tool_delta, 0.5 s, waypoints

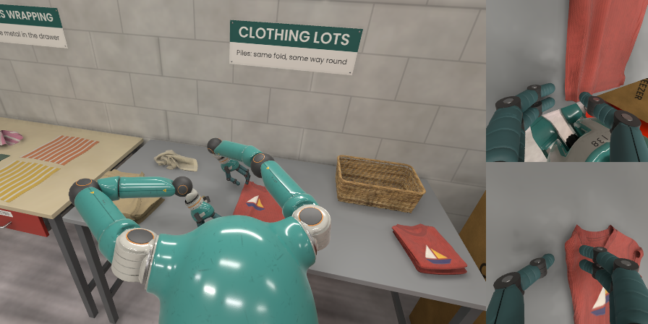R 29 796 1124, 54 84 6, 81 -51 -27, 35, tips 0 -27 146, 12 25 147, -12 25 146. L -58 791 773, 55 82 -12, 81 -57 -16, 34, tips 0 26 145, 12 -25 147, -12 -25 147. Base. Camera 828, 2 52 85, 100 -4 0

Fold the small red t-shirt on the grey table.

R474537433539497478513t500493500i500507500m500507500 L517500416532504480513t500507500i500493500m500493500 B500500500
